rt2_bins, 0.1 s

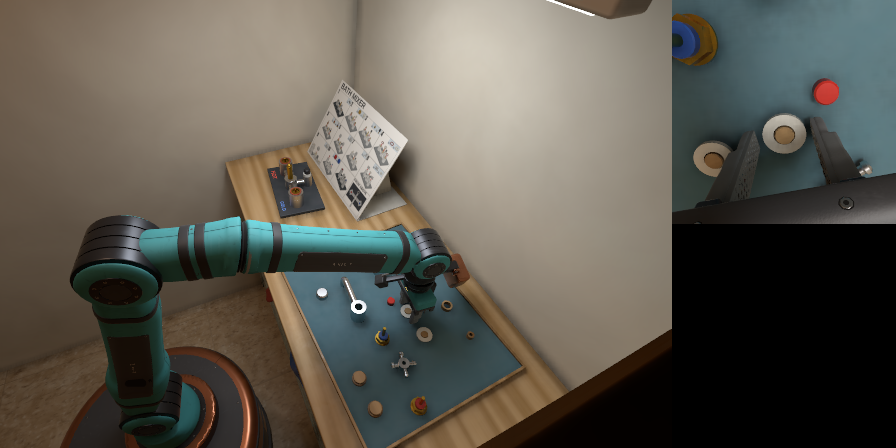R 660 -347 29, 0 0 -100, 43 90 0, 47. Camera 214 -563 825, 46 51 -73, 74 -67 0

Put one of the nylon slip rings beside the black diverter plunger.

0 128 128 128 128 128 128 145
